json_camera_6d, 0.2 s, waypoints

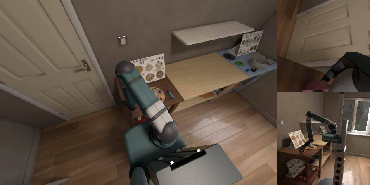R -127 113 962, 16 10 98, -95 -27 18, 9, tips 15 30 124, 15 65 125, 6 44 67. Base. Head -19 56. Camera 1661, 0 -56 -83
{"arm": {"position": [-0.127, 0.113, 0.962], "rotation": [-0.281, 0.959, -0.047, -0.946, -0.268, 0.182], "gripper": 0.009, "thumb": [0.015, 0.030, 0.124], "index": [0.015, 0.065, 0.125], "middle": [0.006, 0.044, 0.067]}, "base": [0.000, 0.000, 0.000], "head": [-0.328, 0.977]}

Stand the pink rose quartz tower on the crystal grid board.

{"arm": {"position": [-0.116, 0.103, 0.945], "rotation": [-0.302, 0.952, -0.052, -0.937, -0.287, 0.199], "gripper": 0.000, "thumb": [0.016, 0.035, 0.124], "index": [0.016, 0.059, 0.124], "middle": [0.006, 0.044, 0.067]}, "base": [0.000, 0.000, 0.000], "head": [-0.329, 0.977]}
